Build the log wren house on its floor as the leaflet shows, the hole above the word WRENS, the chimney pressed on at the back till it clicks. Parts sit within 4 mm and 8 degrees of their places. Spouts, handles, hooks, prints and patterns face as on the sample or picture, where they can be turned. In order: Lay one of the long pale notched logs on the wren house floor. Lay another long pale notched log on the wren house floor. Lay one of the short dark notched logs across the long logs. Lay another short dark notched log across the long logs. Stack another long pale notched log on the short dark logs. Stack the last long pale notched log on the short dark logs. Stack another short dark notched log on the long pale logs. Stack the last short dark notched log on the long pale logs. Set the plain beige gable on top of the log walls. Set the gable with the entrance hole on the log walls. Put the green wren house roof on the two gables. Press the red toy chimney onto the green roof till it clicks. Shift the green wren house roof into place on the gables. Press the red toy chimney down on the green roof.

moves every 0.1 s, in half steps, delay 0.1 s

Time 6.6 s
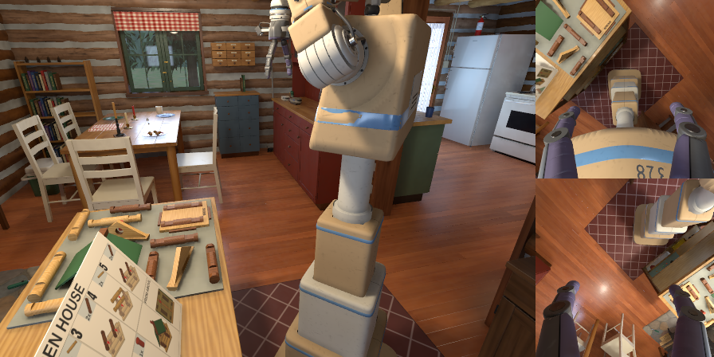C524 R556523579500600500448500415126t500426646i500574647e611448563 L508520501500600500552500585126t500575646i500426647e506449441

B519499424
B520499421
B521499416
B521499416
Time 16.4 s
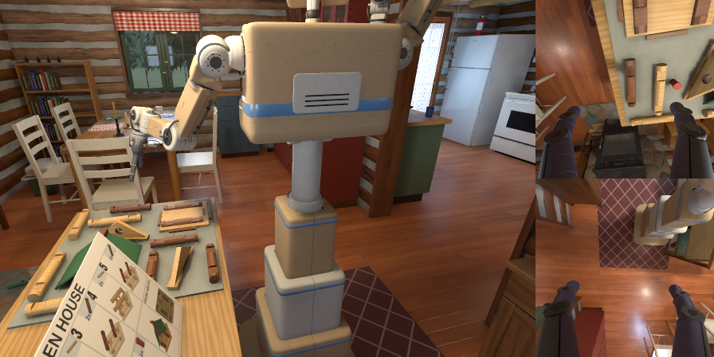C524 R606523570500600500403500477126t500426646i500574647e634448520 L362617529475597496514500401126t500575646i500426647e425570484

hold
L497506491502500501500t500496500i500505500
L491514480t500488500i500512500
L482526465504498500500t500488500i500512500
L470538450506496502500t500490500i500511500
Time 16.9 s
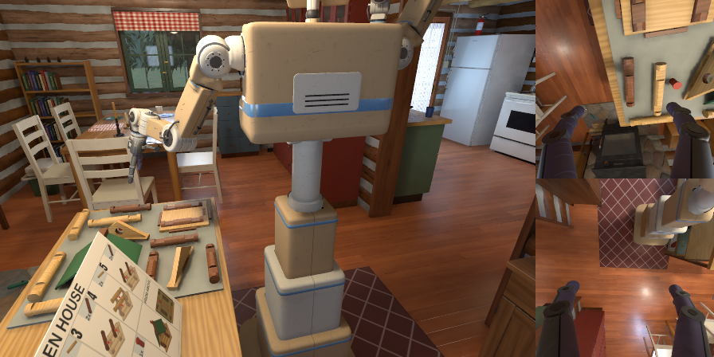C524 R606523570500600500403500477126t500426646i500574647e634448520 L360619526474597497515501401111t500564646i500437647e426571482

L461550432508496503500t500493500i500511500
L454560420508496503500t500495500i500511500
L452566412509496501500t500495500i500511500
L451564414508496503500t500494500i500511500
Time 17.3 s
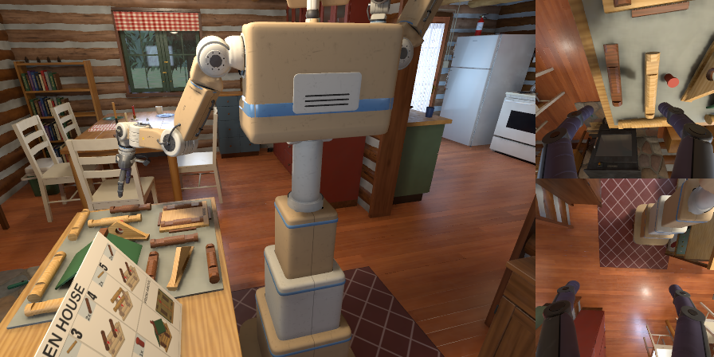C524 R606523570500600500403500477126t500426646i500574647e634448520 L352629513474596502517506402093t500557646i500448647e427572478

L458556425507496504500t500493500i500511500
L465546437505496503500t500492500i500511500
L477532459t500492500i500512500
L486520477502498501500t500492500i500505500
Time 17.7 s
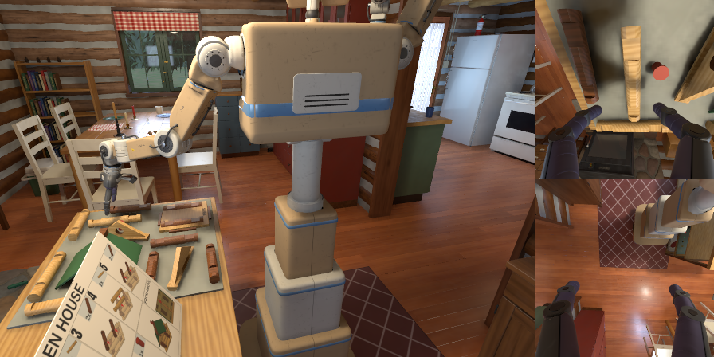C524 R606523570500600500403500477126t500426646i500574647e634448520 L344640499473596505520511403071t500548646i500460647e423570474

L495512490t500492500i500505500
Lt500492500
Lt500500499
Lt500494499i500512498
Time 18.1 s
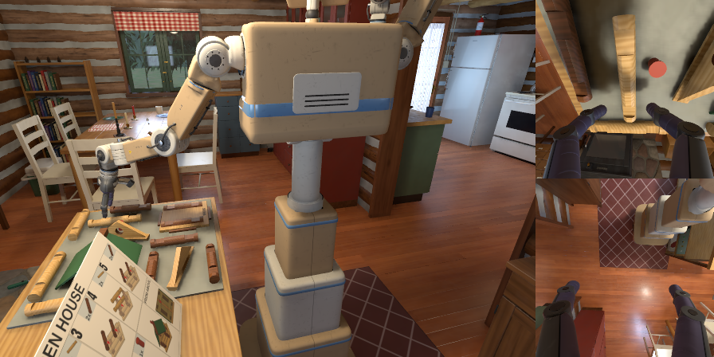C524 R606523570500600500403500477126t500426646i500574647e634448520 L343642497472596506520512403055t500539646i500467647e421569473

Lt500495500i500501500
R502510497e492502497 L501508498t500495500i500499500e498506492
R502522497e489512495 L501520498t500497500e492514483
R502530497e488520492 L501530498e486520477
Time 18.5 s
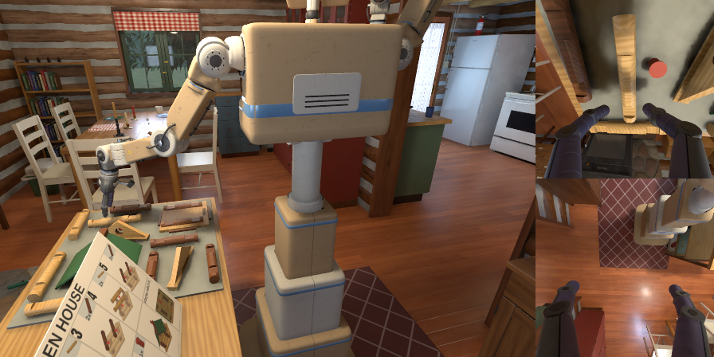C524 R606524570500600500403500476126t500426646i500574647e634448520 L343642497472596506520512403048t500534646i500469647e421570473

R504528498e490518494 L501528498e485516476
Le484502480
hold
hold
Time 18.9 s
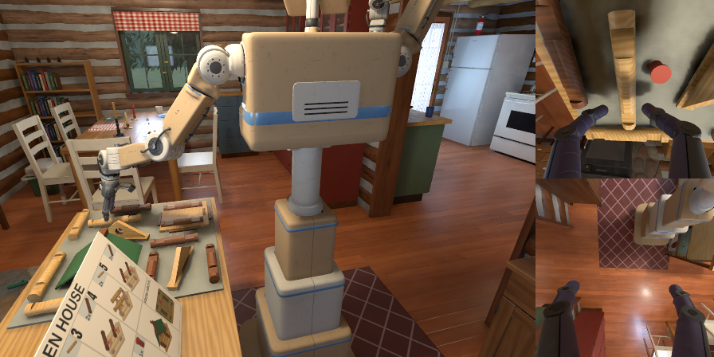C524 R606528570500600500403500476126t500426646i500574647e633452519 L343646497472596505520511403048t500533646i500468647e418572468

hold
hold
L502512497t500495500i500505500
L502524497502500501500
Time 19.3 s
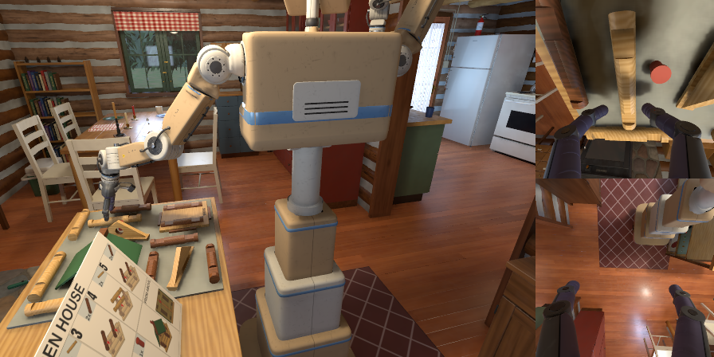C524 R606528570500600500403500477126t500426646i500574647e633452519 L343647497472596506520512403048t500533646i500468647e418572468

L502532497t500495500i500505500
L501532498t500495500i500505500
L503530499t500495500i500505500
L503524499t500495500i500505500
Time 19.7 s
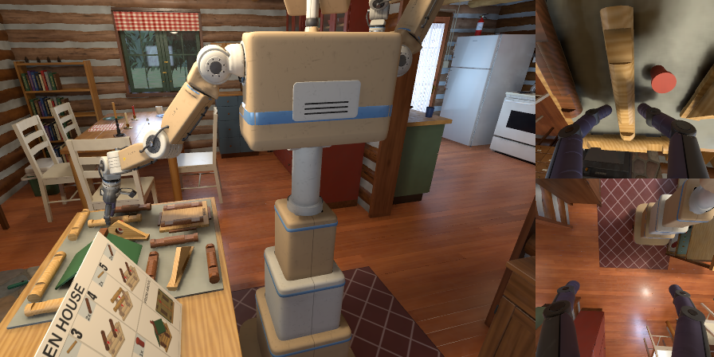C524 R606528570500600500403500477126t500426646i500574647e633452519 L343653497472596506520512403033t500525646i500475647e416571470

L501514498t500495500i500505500
Lt500496500i500505500
L500502500t500499500i500502500
Lt500492497i500515495
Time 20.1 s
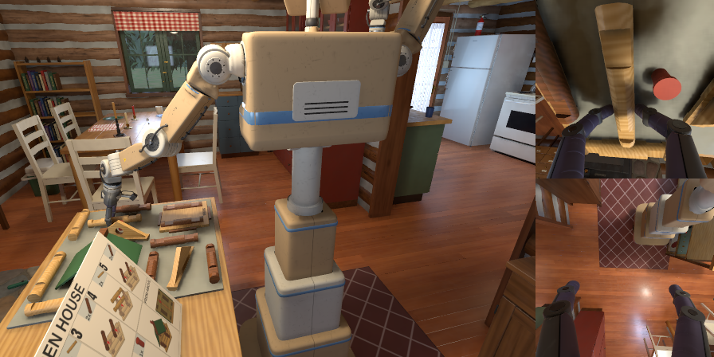C524 R606528570500600500403500477126t500426646i500574647e633452519 L343655497472596506520512403027t500522646i500478647e416570470

Lt500483493i500527488
Lt500477490i500534483
hold
Lt500476490
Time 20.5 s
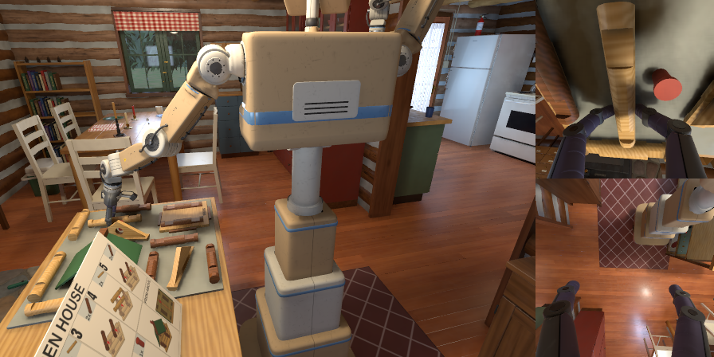C524 R606528570500600500403500477126t500426646i500574647e633452519 L343655497472596506520512403024t500521646i500480646e416570471

L501498498
L501490498
L502478501500498500500
L510468506500486500500
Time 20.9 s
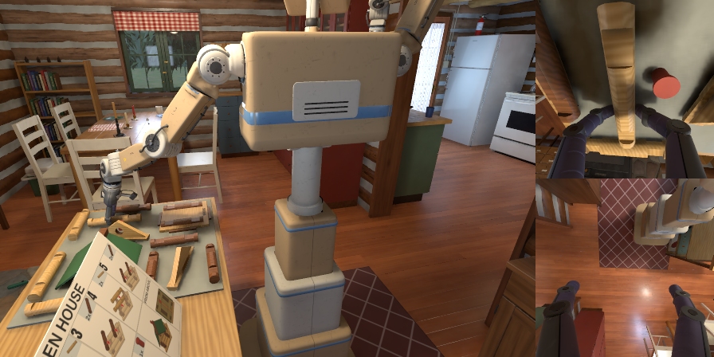C524 R606528570500600500403500477126t500426646i500574647e633452519 L343654497472596506520512403024t500520646i500480646e416571470

L523462512500472500500
L541462517500454500500
L559464519500440500500
L580476516500430500500
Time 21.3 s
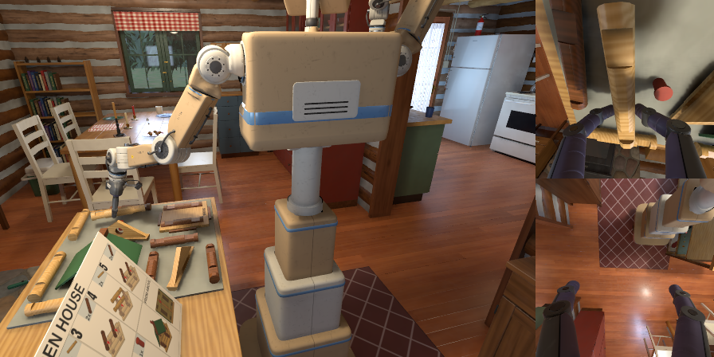C524 R606528570500600500403500477126t500426646i500574647e633452519 L349646500471596499543512410023t500520646i500480646e423575469

L594484513501424498500
L604494508501424498500
L607500507500424500500
L608506505500424500500
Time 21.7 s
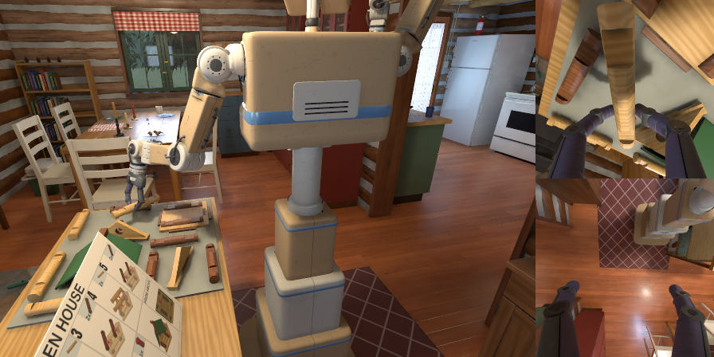C524 R606528570500600500403500477126t500426646i500574647e633452519 L368642502476596486582513444023t500520646i500480646e434581468

L606508506500424500500
L595508504500426500500
L584508502500432500500
L571510500501442498500
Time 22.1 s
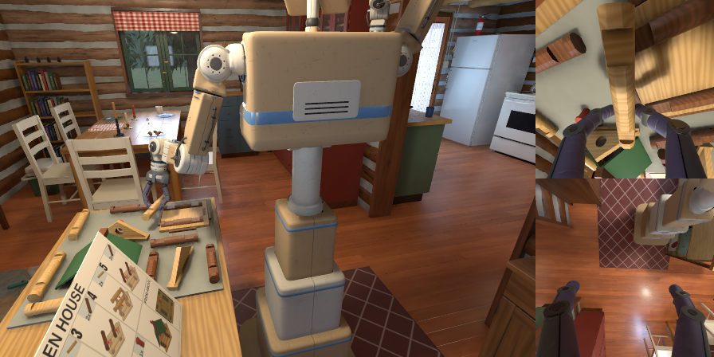C524 R606528570500600500403500477126t500426646i500574647e633452519 L389643503485596476599513492023t500520646i500480646e438583464

L557510501501454498500
L536510499500470500500
L522510500500482500500
L508508498
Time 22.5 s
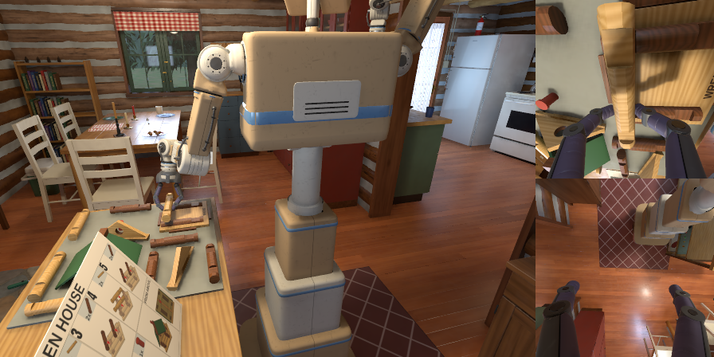C524 R606528570500600500403500477126t500426646i500574647e633452519 L399645503492596473597513521023t500520646i500480646e440583464

hold
hold
L501502498500500500500
hold
hold
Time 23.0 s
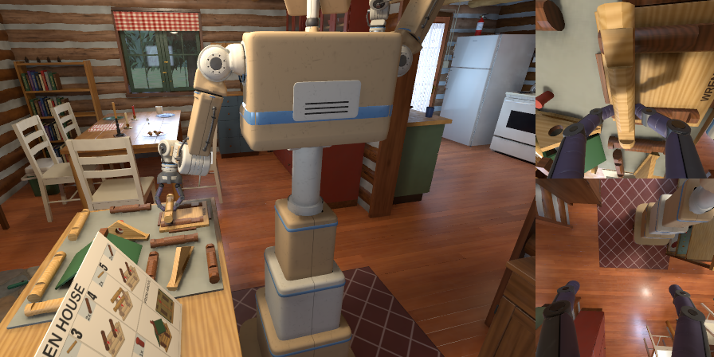C524 R606528570500600500403500477126t500426646i500574647e633452519 L400645503493596473596513523023t500520646i500480646e441583464

hold
hold
L498502499
hold
L498502499
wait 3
L497510498
L497520498498502499500
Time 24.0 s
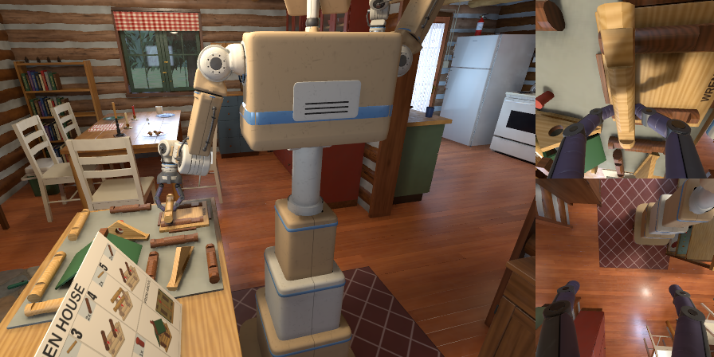C524 R606528570500600500403500477126t500426646i500574647e633452519 L400646503493596473596513523023t500520646i500480646e440583465

L498524499
R499502497 L499520497
L499518497
L499518497
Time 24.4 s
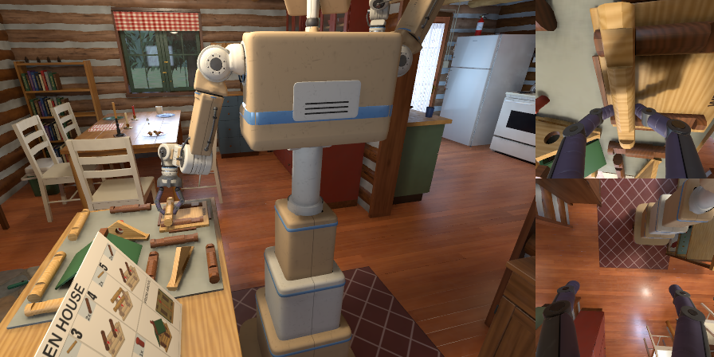C524 R606528570500600500403500477126t500426646i500574647e633452519 L399650503494596472597513522023t500520646i500480646e441584467

L500518500
L501518498
L501518498
hold
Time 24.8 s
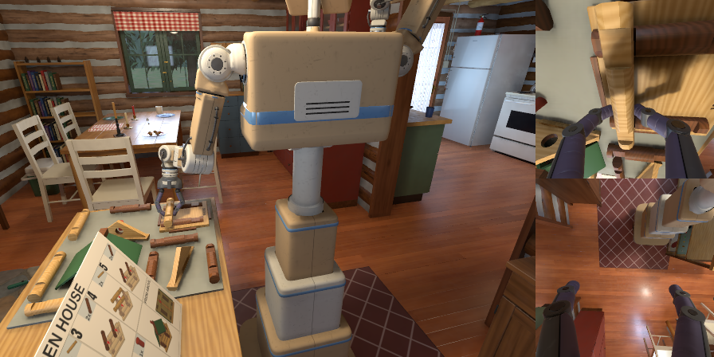C524 R607528570500600500403500477126t500426646i500574647e633452520 L399651503493596473597513522023t500518645i500478646e442584468

hold
hold
hold
L499510497
L499502497
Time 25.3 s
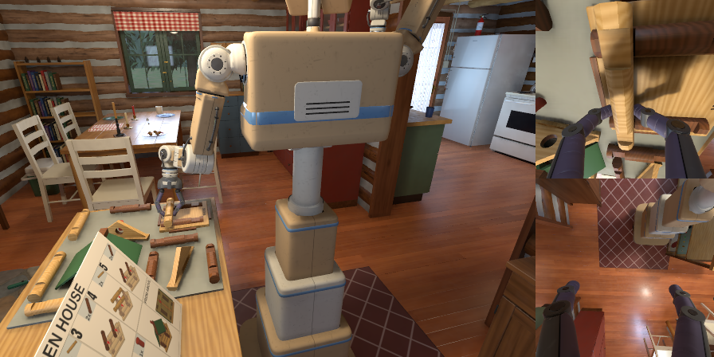C524 R606528570500600500403500477126t500426646i500574647e633452520 L399651503494596473597513522023t500518645i500478646e442584468

L498490496
L499480497
L499478497
L499484497
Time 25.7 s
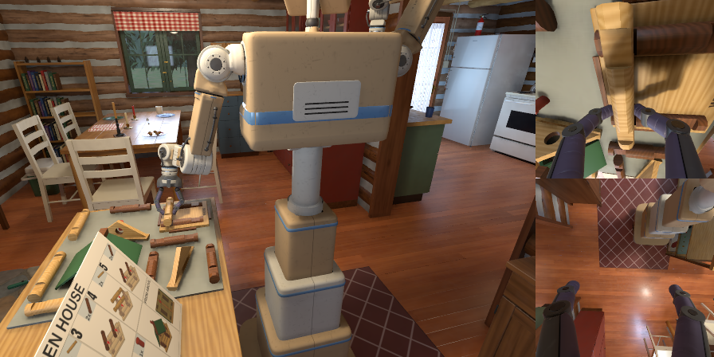C524 R606528571500600500403500477126t500426646i500574647e633452519 L399649504494596473597513522024t500519645i500479646e441584466

L499492497
L501498498
hold
hold
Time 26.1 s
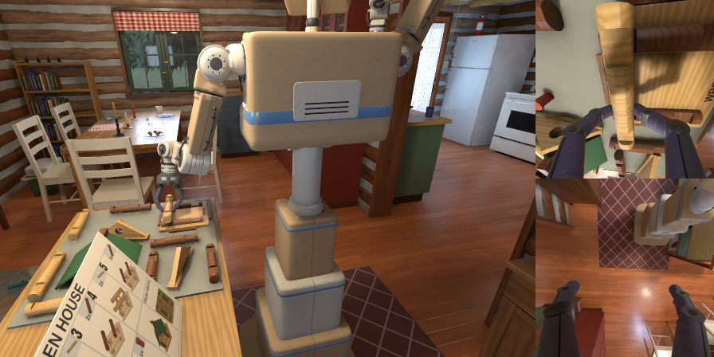C524 R606528570500600500403500477126t500426646i500574647e633452519 L399646503494596473597513522024t500519645i500479646e440583465

hold
L501510498503500499500
L503518499504502498500
L503520499
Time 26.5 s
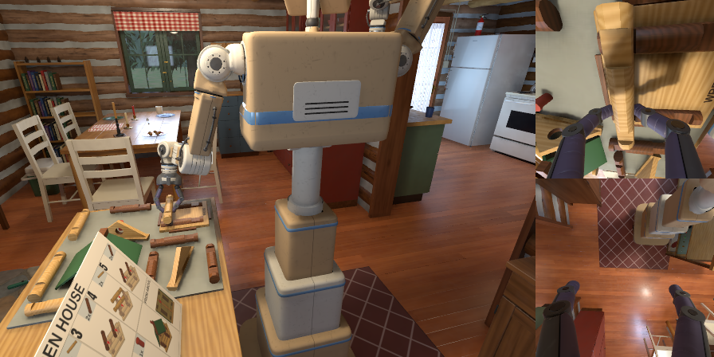C524 R606528570500600500403500477126t500426646i500574647e633452519 L399647503494596473597512522024t500519645i500479646e441584466

L501518498
L498518499
L498518499
L500516500
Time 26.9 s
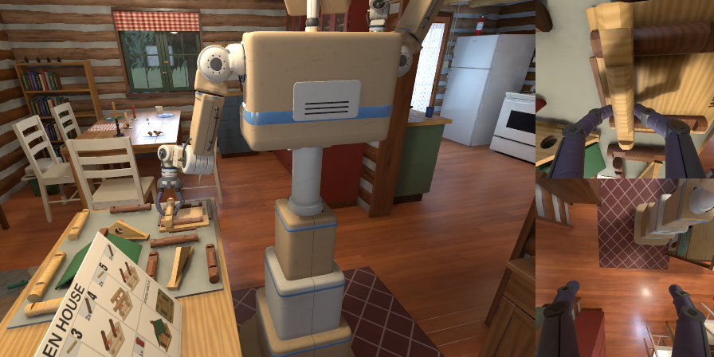C524 R606528570500600500403500477126t500426646i500574647e633452519 L400651503495596474597511521024t500519645i500479646e443584467

L501518498
hold
L499518497
hold
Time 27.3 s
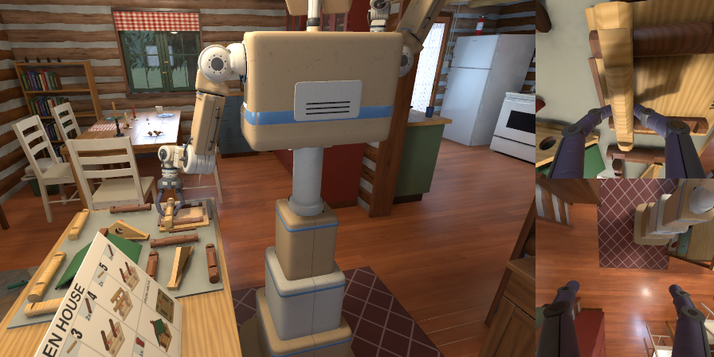C524 R607528570500600500403500477126t500426646i500574647e633452520 L400651504494596474597512521023t500518645i500478646e443584468

hold
hold
hold
hold
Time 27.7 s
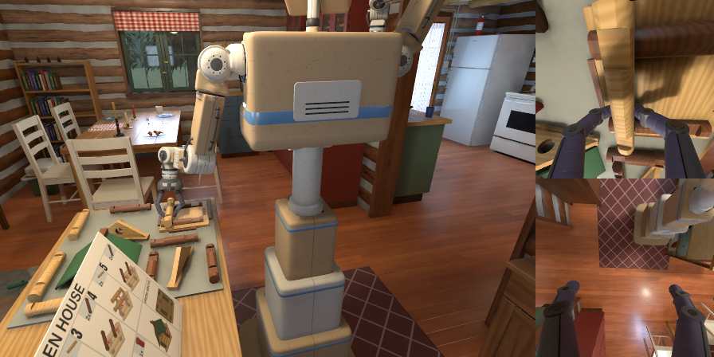C524 R606528571500600500403500477126t500426646i500574647e633452519 L399653504494596474597512521008t500512643i500487643e443584468

Li500527487
Lt500488495i500519491
hold
Lt500508505i500490506
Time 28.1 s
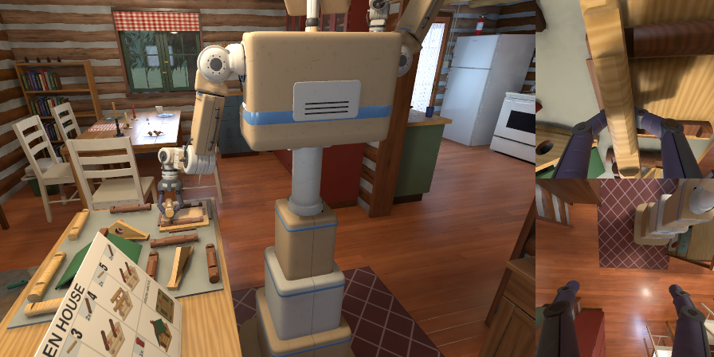C524 R606528570500600500403500477126t500426646i500574647e633452519 L400653503494596474597511521000t500507642i500496641e444584468

Lt500504504i500495505
Lt500507503i500490504
Lt500518501i500480502
L499500497t500521501i500480501
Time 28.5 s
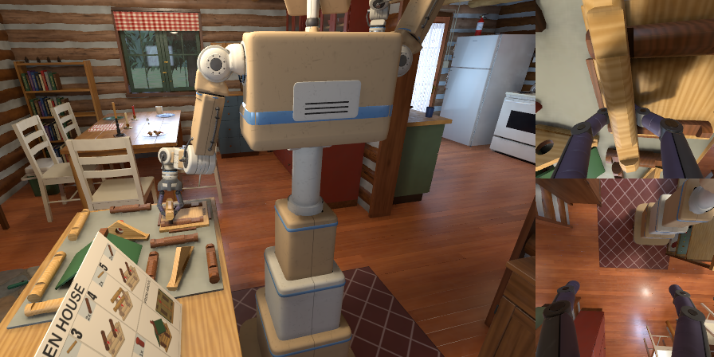C524 R606528570500600500403500477126t500426646i500574647e633452519 L400653504494596474597511521008t500513645i500488646e444584468

L501498498t500521500i500485500
Lt500515500
L500500500t500509499
L498498499t500499500
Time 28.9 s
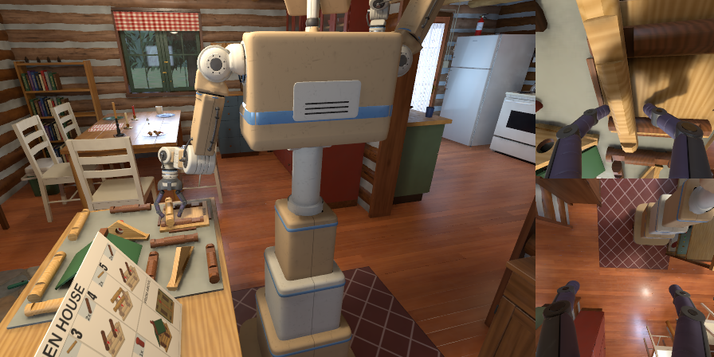C524 R606528570500600500403500477126t500426646i500574647e633452519 L400652503494596474597511521049t500536646i500471647e443584468

Lt500494500
Lt500493501
hold
hold
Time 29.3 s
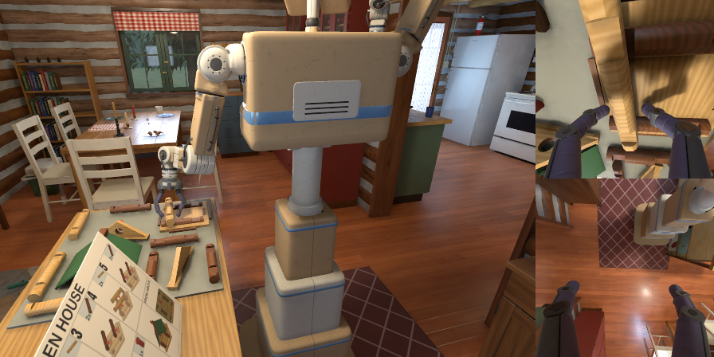C524 R606528570500600500403500477126t500426646i500574647e633452519 L400652504494596474597511521045t500532646i500470646e443584468

Lt500499500
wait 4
L499500502500498500500
L498498506499494497500
L496496509499492497500
L496494509499492497500
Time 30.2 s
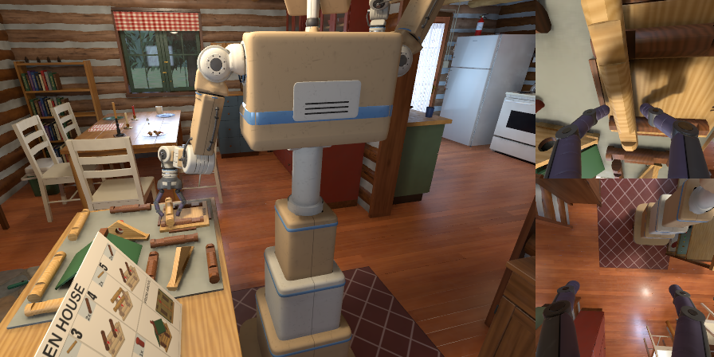C524 R606528570500600500403500477126t500426646i500574647e633452519 L399651504495596474597511523043t500530646i500470646e443584469

L496494509499492497500
L496496507499492497500
hold
hold
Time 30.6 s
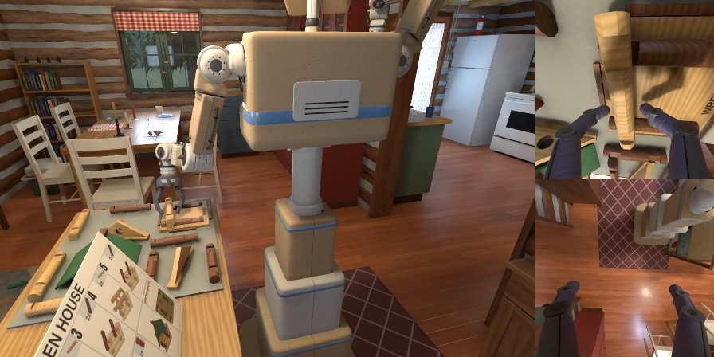C524 R606528570500600500403500477126t500426646i500574647e633452519 L399650506499596473595509529043t500530646i500470646e441583472

L501502498
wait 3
Lt500495500i500505500
hold
L500500500t500495500
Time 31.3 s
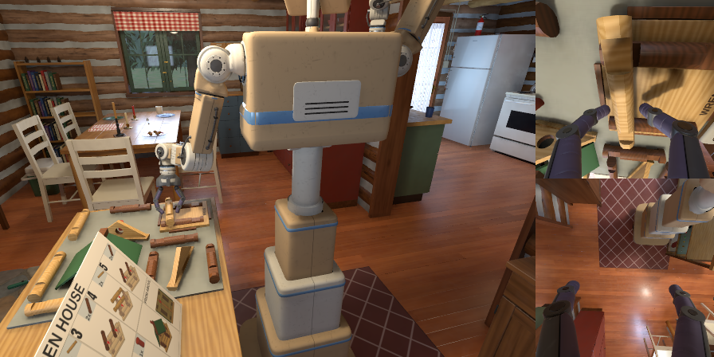C524 R606528570500600500403500477126t500426646i500574647e633452519 L399650507499596473595509529037t500527646i500473646e441583472

Lt500495500i500505500
Lt500495500i500505500
Lt500495500
Lt500498500i500501500
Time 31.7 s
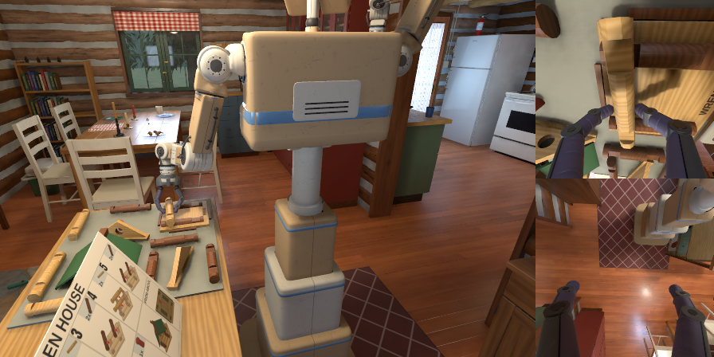C524 R606528570500600500403500477126t500426646i500574647e633452519 L399650507499596473595509529028t500522646i500477647e441583472

L499502497t500492497i500512496
L499494497501502503500t500483493i500525490
L500484496500504504500t500477489i500534483
L503480492500508504500i500533484
L504484491500508504500t500477490i500533484
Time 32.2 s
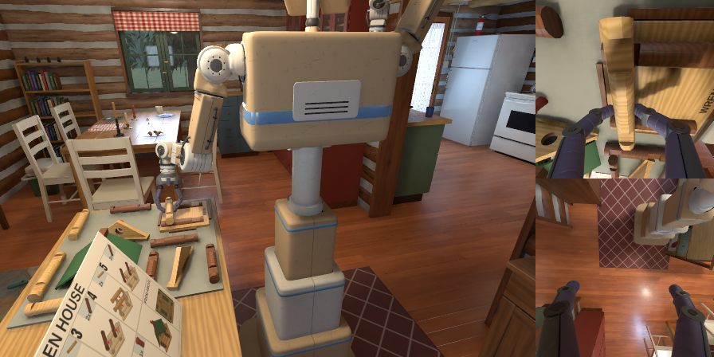C524 R606528570500600500403500477126t500426646i500574647e633452519 L399648507497596473596511528024t500520645i500479646e440583470

L503492492501506503500
hold
hold
hold
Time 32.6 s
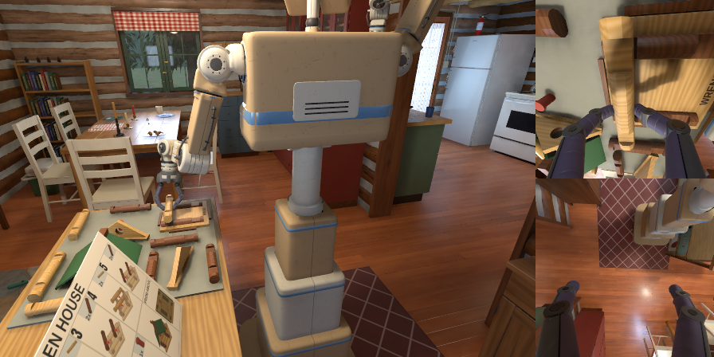C524 R606528570500600500403500477126t500426646i500574647e633452519 L399645505494596473596513523024t500519645i500479646e440583467

hold
hold
L499508497502502497500
L500514500503504495500
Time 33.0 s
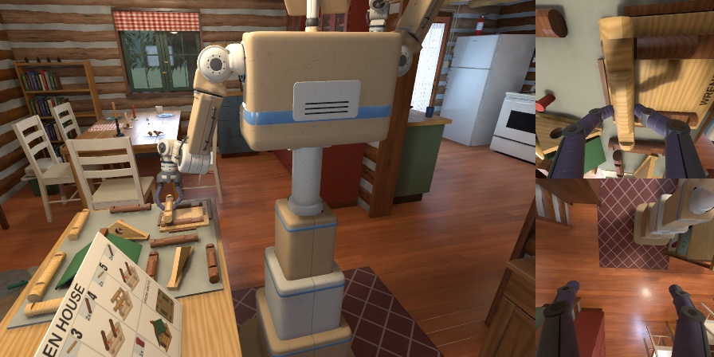C524 R606528570500600500403500477126t500426646i500574647e633452519 L399645506494596473596512523024t500519645i500479646e440583467

L500518500
L500520500501502498500
L501520498
L501518498
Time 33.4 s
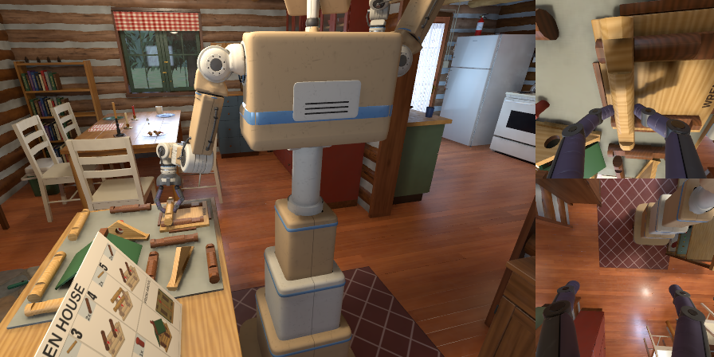C524 R606528570500600500403500477126t500426646i500574647e633452519 L399649506497597474597509522024t500519645i500479646e441584469

L499518497
L499516497
hold
L501506498
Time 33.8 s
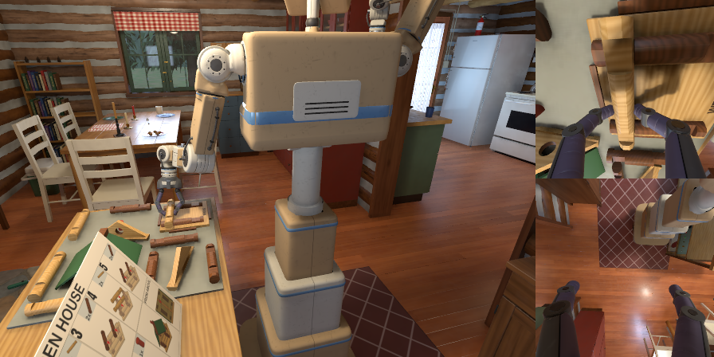C524 R606528570500600500403500477126t500426646i500574647e633452519 L399652506496597475597509522023t500519645i500479646e443584470

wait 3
L499504497t500489496i500518494
Lt500499500i500501500
Lt500502500i500498500
Lt500504500i500496500
Lt500511500i500490500
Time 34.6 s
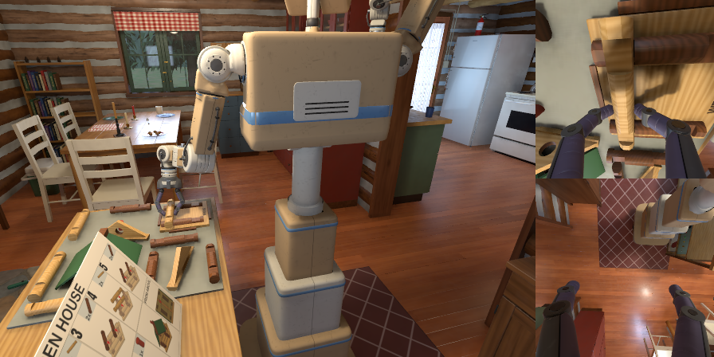C524 R606528570500600500403500477126t500426646i500574647e633452519 L399652506496597475597509522027t500521646i500477646e443584471

L501500498t500512500i500489500
L501490498t500508500i500494500
L499478497
L495466492
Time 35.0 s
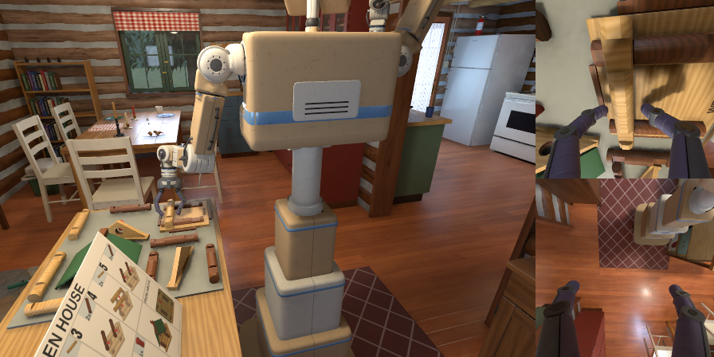C524 R606528570500600500403500477126t500426646i500574647e633452519 L399651506496597475597509522048t500532646i500467646e442584470

L487456482
L471454460504500500500
L455458438506500502500
L439458418508500503500
